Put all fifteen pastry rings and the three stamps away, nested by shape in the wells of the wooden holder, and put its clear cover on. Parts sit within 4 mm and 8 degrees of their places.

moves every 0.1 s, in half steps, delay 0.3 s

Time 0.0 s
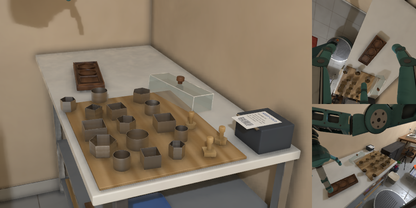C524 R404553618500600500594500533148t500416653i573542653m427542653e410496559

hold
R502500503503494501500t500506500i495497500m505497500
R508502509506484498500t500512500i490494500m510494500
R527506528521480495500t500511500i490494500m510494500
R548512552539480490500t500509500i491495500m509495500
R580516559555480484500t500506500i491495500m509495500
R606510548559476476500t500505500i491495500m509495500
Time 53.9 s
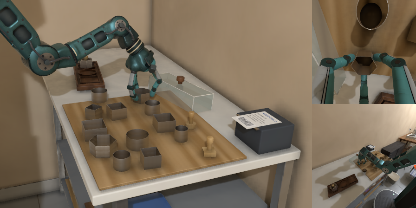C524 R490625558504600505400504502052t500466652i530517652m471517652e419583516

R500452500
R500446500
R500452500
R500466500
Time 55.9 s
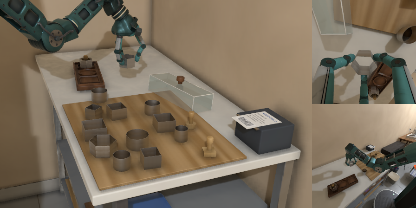C524 R473605593504600505401504491052t500466652i530517652m471517652e418572537

R422498581500492500500
R418498579503490501500
R415500574503490501500
R412500570500492500500
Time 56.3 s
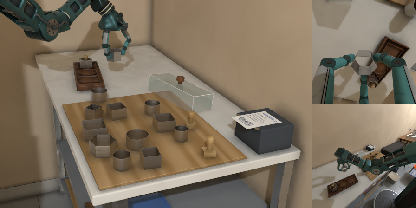C524 R458605612504600505401504484052t500466652i530517652m471517652e412567547

R411500564500492500500
R418500557500492500500
R434504541501494502500
R455508526501496502500
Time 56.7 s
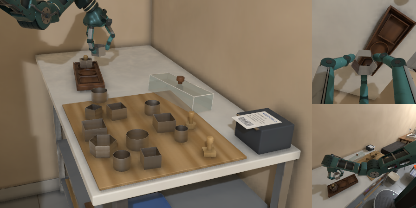C524 R440605627503600505403504478052t500466652i530517652m471517652e404560556

R479510512
hold
hold
hold
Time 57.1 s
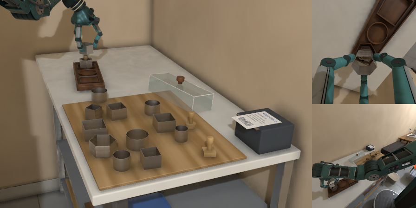C524 R427606635503600506404504474052t500466652i530517652m471517652e397554562

hold
R500516500502500499500
R499532498501498497500
R499542498
R498538501
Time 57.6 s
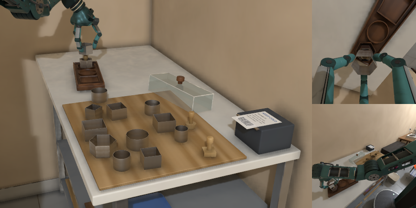C524 R427606635503600506404504474052t500466652i530517652m471517652e397554562

R500538500
R500538500
R500536500
R500530500
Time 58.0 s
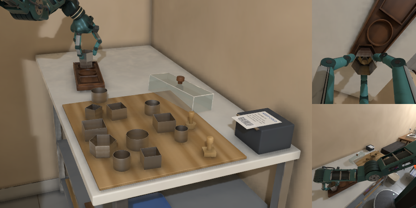C524 R427615635504600506404505473052t500466652i530517652m471517652e397554562

R500520500
hold
R500502500i492495497m508494497
Ri492495497m508494497
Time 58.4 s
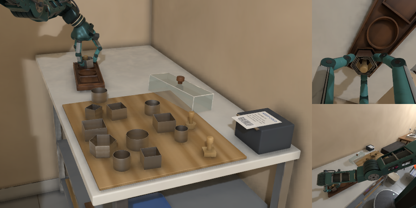C524 R427622635504600506404505473052t500466652i530517652m471517652e397553563

Ri492495498m508494498
Ri493495498m507494498
Rt500505499i494496499m506496499
Rt500502500i498499500m502498500
R500504500t500499500i501500500m499500500
R500502500t500499500
R500498500t500498500i502501500m498501500
R500474500t500498500i502501500m498501500
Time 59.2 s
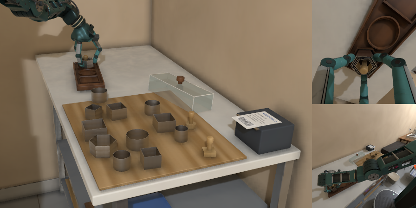C524 R427622635504600506404505473053t500466652i530517652m470517653e397552563

R505450497502502499500t500494500i505503500m495503500
R526434482502508499500t500491500i507504500m492505500
R553434464500516500500
R575454446500524500500i504503500
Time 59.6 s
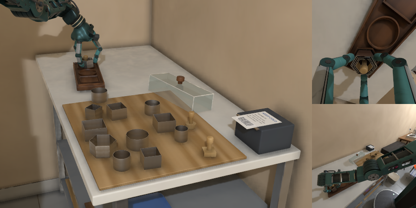C524 R427621635504600506404505473057t500463653i532518652m469518653e397553562

R587480435500526500500
R591496427500528500500
R587500422500528500500
R582502419500528500500
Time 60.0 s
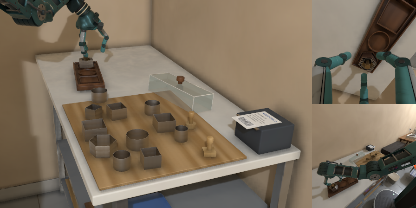C524 R436608628505600507402506483073t500455653i538522652m461522653e401559558

R579500414499528498500
R577500410499528498500
R573500408499528498500
R568500405500528500500
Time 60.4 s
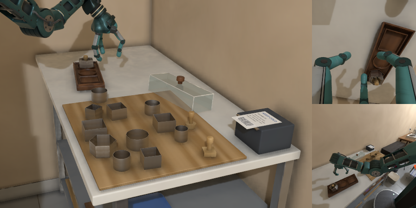C524 R454608613506600507400506503074t500455653i539523652m461523653e409565550

R564500402500528500500
R557500400499528498500
R552500396499528498500
R548500394499528498500
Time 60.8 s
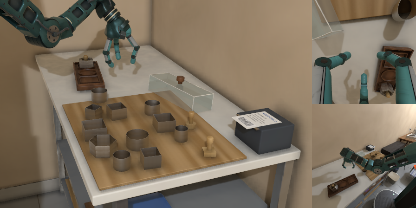C524 R470608593508600506403506523074t500455653i539523652m461523653e415571540

R543500393499530498500
R536500390499530498500
R530502389499530498500
R526500387499528498500
